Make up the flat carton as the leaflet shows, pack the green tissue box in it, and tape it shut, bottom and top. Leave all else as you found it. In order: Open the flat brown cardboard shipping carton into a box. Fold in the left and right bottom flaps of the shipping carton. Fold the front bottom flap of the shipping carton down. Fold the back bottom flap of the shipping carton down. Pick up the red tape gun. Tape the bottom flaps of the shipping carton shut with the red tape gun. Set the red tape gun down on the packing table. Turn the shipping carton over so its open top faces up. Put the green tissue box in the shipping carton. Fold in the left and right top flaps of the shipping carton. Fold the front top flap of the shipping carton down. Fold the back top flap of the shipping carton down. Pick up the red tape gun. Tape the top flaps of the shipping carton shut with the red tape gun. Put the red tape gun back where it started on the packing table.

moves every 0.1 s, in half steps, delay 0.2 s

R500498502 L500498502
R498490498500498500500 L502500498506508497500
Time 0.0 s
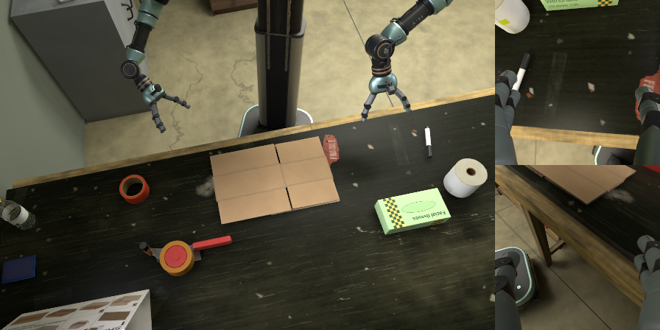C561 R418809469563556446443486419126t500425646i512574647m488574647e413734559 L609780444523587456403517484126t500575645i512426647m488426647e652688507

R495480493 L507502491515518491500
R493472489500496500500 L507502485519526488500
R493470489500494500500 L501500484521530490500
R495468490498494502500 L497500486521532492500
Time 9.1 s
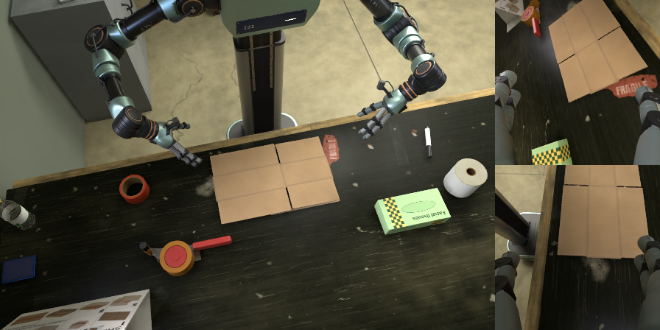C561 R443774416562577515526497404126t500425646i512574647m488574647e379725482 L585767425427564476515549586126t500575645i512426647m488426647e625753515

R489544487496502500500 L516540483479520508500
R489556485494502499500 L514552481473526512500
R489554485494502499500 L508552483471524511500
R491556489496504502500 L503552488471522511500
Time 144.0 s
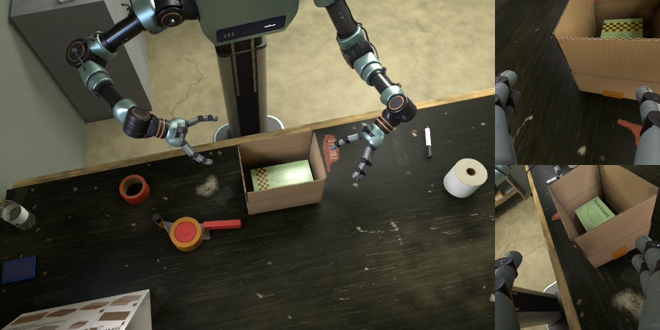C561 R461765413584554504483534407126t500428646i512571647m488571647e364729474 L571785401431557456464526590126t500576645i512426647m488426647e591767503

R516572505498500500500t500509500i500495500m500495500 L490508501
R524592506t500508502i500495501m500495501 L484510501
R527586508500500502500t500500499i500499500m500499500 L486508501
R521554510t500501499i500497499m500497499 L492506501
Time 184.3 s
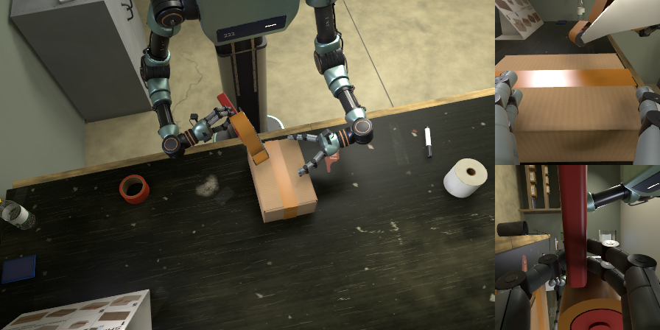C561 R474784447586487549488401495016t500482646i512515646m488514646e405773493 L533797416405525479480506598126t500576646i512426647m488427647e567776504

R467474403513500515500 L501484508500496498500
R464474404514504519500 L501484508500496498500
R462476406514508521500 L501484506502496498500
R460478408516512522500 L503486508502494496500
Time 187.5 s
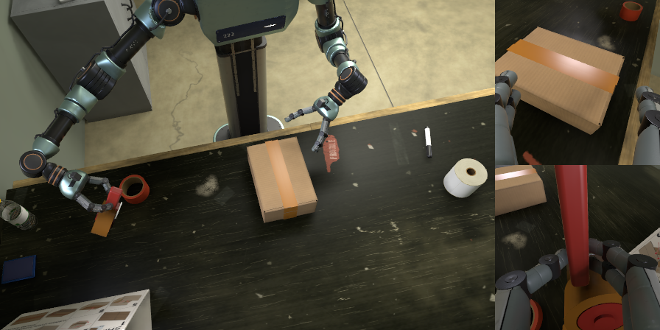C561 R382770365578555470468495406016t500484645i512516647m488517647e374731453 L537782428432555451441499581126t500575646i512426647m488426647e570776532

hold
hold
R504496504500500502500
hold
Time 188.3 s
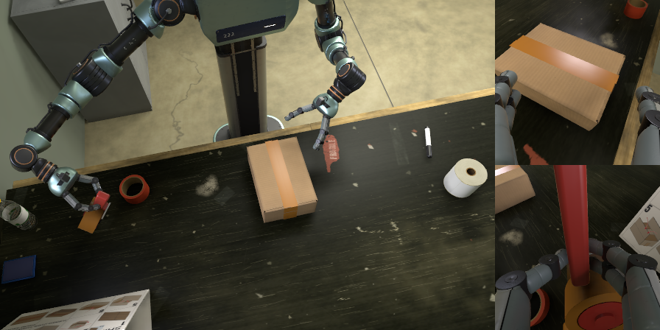C561 R376769365574559467460499408016t500484645i512516647m488517647e373729453 L538782429434557451439499580126t500575646i512426647m488426647e570776532

L504500504
hold
L504498504
hold
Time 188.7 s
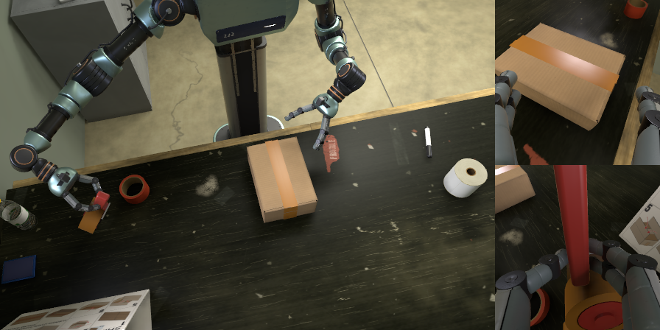C561 R377769364574559467460499408016t500484645i512516647m488517647e373729453 L538782429434557451439499580126t500575646i512426647m488426647e570776533

hold
B497498504
B490491517
B479482535
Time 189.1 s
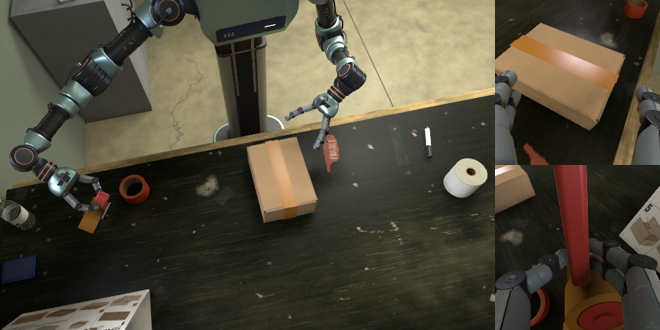C561 R377769364574559468460499408016t500484645i512516647m488517647e373729453 L538782429434557451439499579126t500575646i512426647m488426647e570776533

B470474551
B463468561
B461466564
B463467562
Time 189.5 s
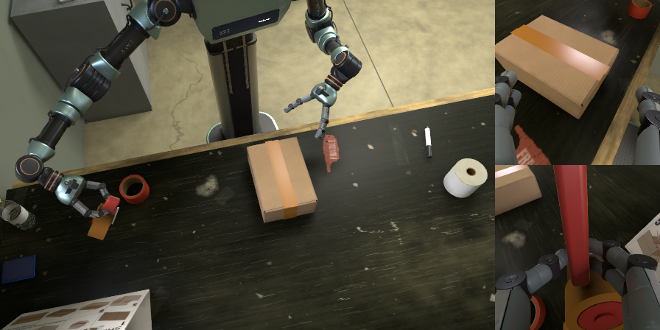C561 R387769359577559478473499404016t500484645i512516647m488517647e370729447 L538782445441557442429499571126t500575646i512426647m488426647e556776552

B469473553
R506498497 L506502497 B478481538
B489491519
Rt500526487i500478490m500475488 B496494512
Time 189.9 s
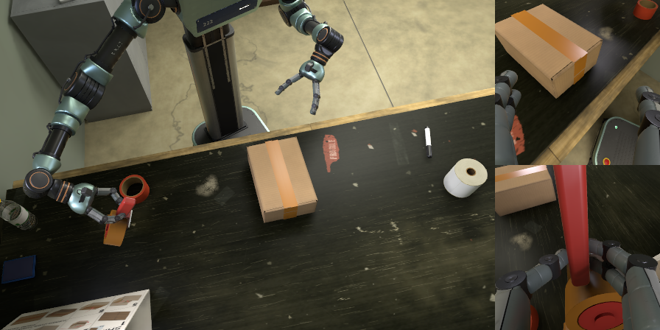C561 R397769355580559490488499401016t500484645i512516647m488517647e369729439 L533781464451557434419499559126t500575646i512426647m488426647e536776572

B494489521
B488479539
B483469554
B481465562
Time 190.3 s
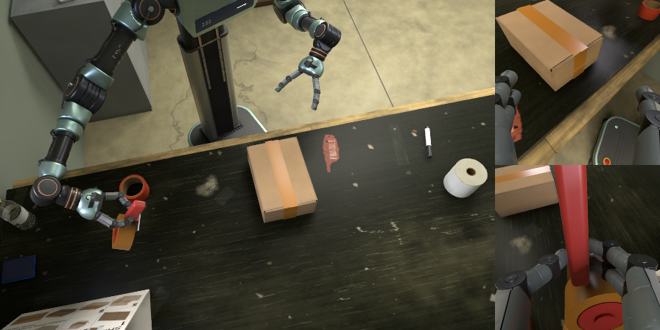C561 R407769351580560496495499400016t500484645i512516647m488517647e371729433 L535783468455557431415498553126t500575646i512426647m488426647e527776577

B480465562
B482468557
B486474546
B492485529
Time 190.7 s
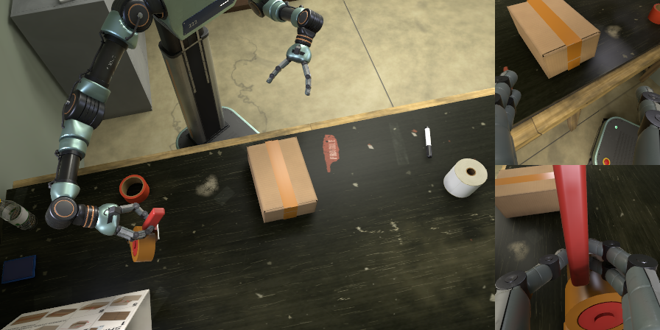C561 R421769343580559510513499401016t500484645i512516646m488517647e374729417 L527781482469557424407499537126t500575646i512426647m488426647e503776587

hold
hold
hold
hold
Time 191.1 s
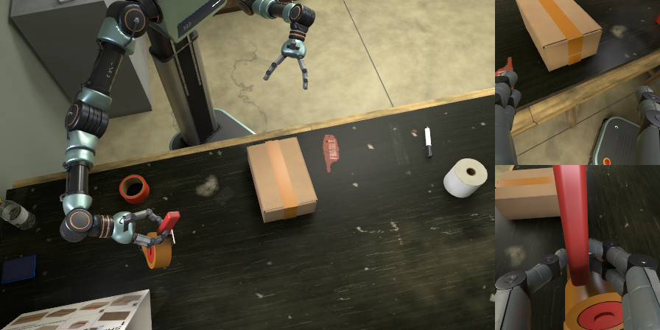C561 R429769341579559514518499402016t500484645i512516646m488517647e376729413 L527782485473557422405499533126t500575646i512426647m488426647e497776590

hold
hold
hold
hold
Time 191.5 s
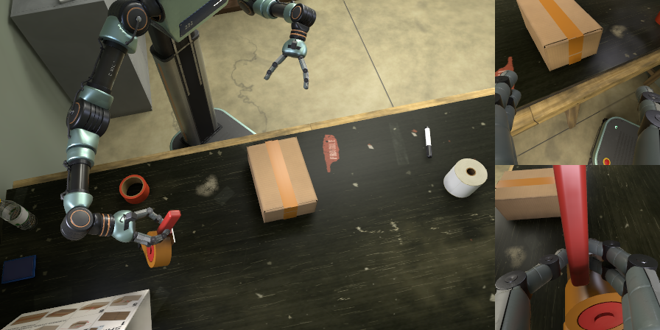C561 R428769341579559514518499402016t500484645i512516646m488517647e376729413 L527782485472557422406499533126t500575646i512426647m488426647e496776589

hold
hold
R508530505497500506500
R518564506497498510500
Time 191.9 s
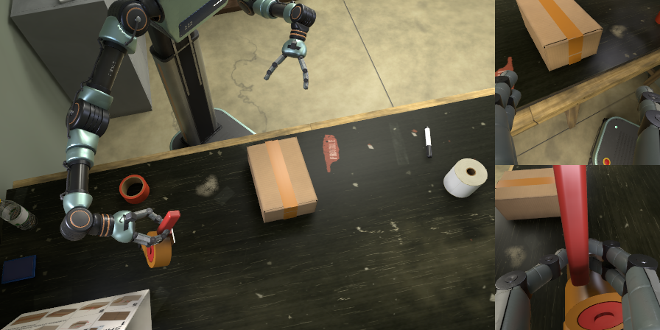C561 R429769342579559514518499402016t500484645i512516646m488517647e376729413 L527782485472557422406499533126t500575646i512426647m488426647e497776589

R528576507497498514500m500474487
R530562505494500518500
R533554509494500526500
R535546511493500532500
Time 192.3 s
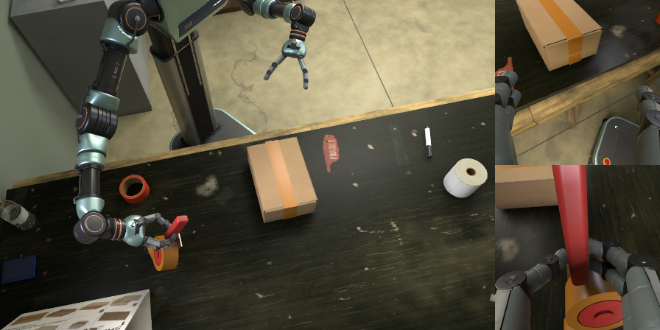C561 R433784342574566513519499402016t500484645i512516646m488517647e383735413 L527782485472557422406499533126t500575646i512426647m488426647e496776589

R539546514493500535500
R541548512491500537500
R539546510491500537500
R537548509491500537500
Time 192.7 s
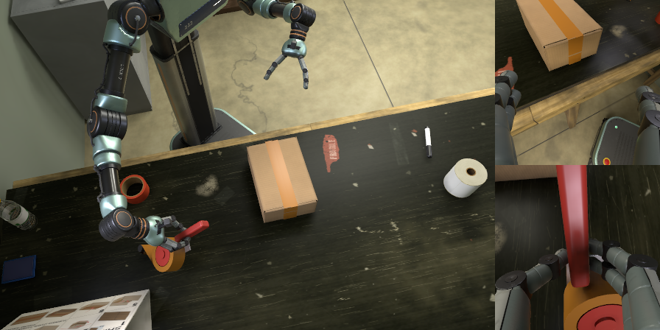C561 R441795344555583510519500402016t500484645i512516647m488516647e389741415 L527782485472557422406499533126t500575646i512426647m488426647e496776589

R533552509490500539500
R527554508490502539500
R522554506491502537500
R520558506493500537500
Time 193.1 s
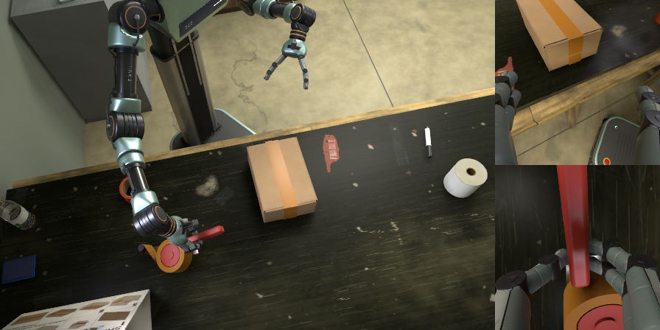C561 R447807345530595505519500402016t500484645i512516647m488516647e401746416 L527782485472557422406499533126t500575646i512426647m488426647e496776589

R516560505493500537500
R514556505491500535500
R508534505492498523500
R502510504
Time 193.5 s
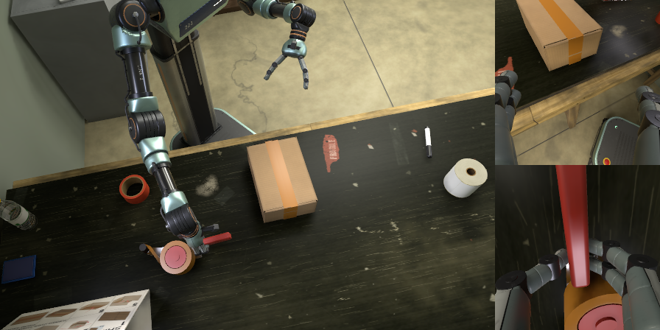C561 R450820345503600501518500402016t500483645i512516647m488516647e418746417 L527782485472557422405499533126t500575646i512426647m488426647e496776589

hold
hold
hold
hold
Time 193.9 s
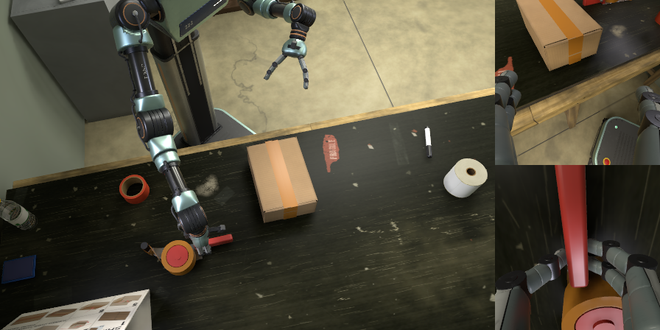C561 R451822345499600499519499402016t500483645i512516646m488516646e420747417 L527782485472557422406499533126t500575646i512426647m488426647e496776589

hold
R498496504
hold
R498496504502500500500
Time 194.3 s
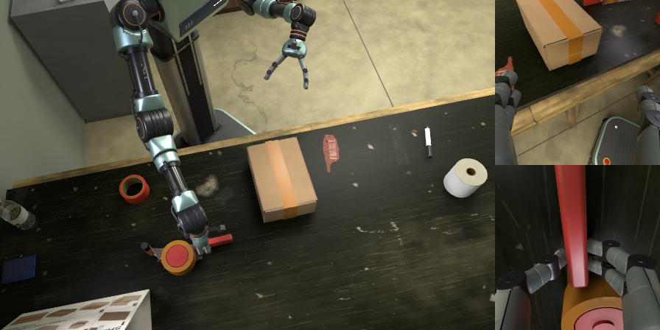C561 R451822345499600499519499402016t500483645i512515646m488516646e420747418 L527782485472557422406499533126t500575646i512426647m488426647e496776589

hold
hold
Rt500514495i500489496m500487495
Rt500501500i500499500m500499500
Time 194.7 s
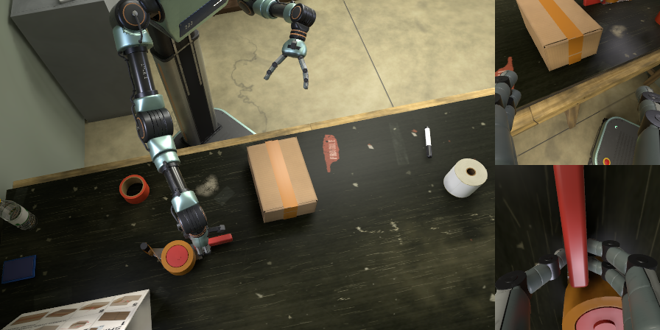C561 R451822345499600500519500402016t500483645i512515646m488516646e420747417 L527782485472557422406499533126t500575646i512426647m488426647e496776589

Rt500499500i500501500m500501500
Rt500498499i500503500m500503500
R500498502t500497499i500504500m500504500
Rt500493500i500509500m500508500
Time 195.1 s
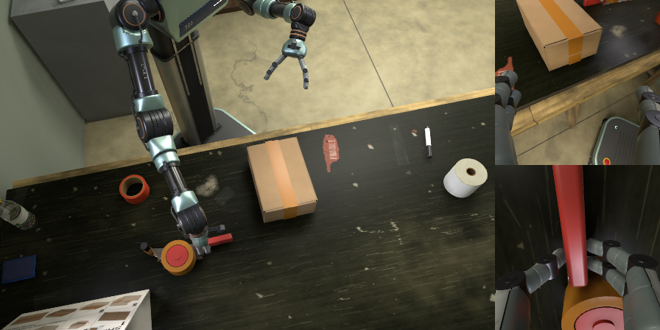C561 R450822346499600500519500402021t500480646i512517647m488518647e420747417 L527782485472557422406499533126t500575646i512426647m488426647e496776589

Rt500483500i500516500m500516500
Rt500478500i500522500m500522500
Rt500475500i500526500m500526500
Rt500475500i500528500m500527500
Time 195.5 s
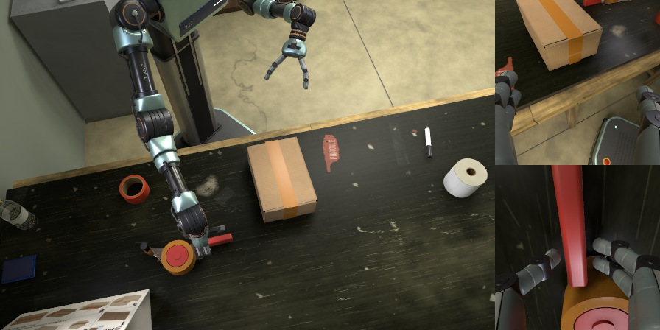C561 R451822345499600500519500402050t500465646i512532647m488532647e420746417 L527782485472557422406499533126t500575646i512426647m488426647e496776589

Rt500475500i500528500m500528500
Rt500477500i500522500m500522500
Ri500514500
Ri500509499m500509499
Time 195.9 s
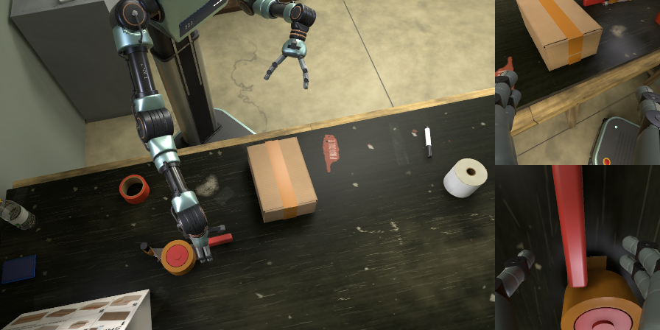C561 R451822345499600500519500402114t500434646i512565648m488565648e420746417 L527782485472557422406499533126t500575646i512426647m488426647e496776589

Rt500495499
Rt500498499
hold
hold
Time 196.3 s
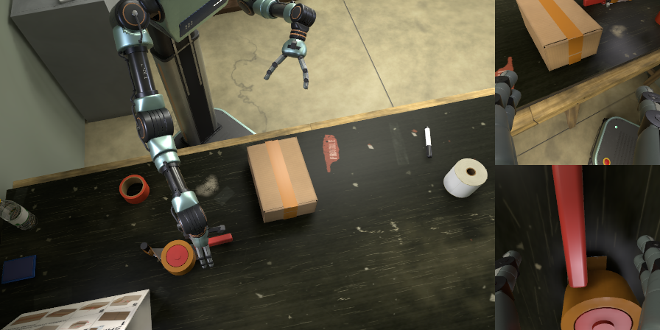C561 R451822345499600500519500402126t500425645i512574647m488574647e420746417 L527782485472557422406499533126t500575646i512426647m488426647e496776589

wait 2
R500478502
R500446504
R498422504
R498414504
